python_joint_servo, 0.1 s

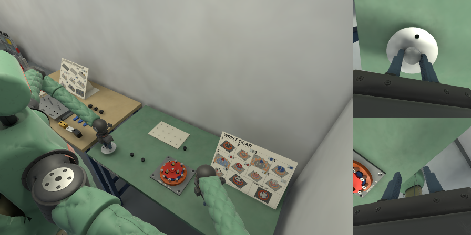R joints 83 76 -112 127 -110 68 -105, 529 -397 183, 0 0 -100, -33 -94 0, 48. L joints 64 74 -116 131 -134 60 -93, 393 362 48, 0 0 -100, 26 -97 0, 35. Torso joints 923. Base. Camera 122 -678 1159, 50 55 -67, 73 -69 -3
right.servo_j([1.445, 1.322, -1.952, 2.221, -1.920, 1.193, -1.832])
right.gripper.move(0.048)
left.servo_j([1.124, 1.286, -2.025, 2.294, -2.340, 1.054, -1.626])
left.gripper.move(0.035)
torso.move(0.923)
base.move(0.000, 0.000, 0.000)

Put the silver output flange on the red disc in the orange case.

right.servo_j([1.445, 1.321, -1.952, 2.219, -1.918, 1.193, -1.833])
left.servo_j([1.145, 1.236, -1.980, 2.331, -2.294, 1.130, -1.549])
left.gripper.move(0.000)
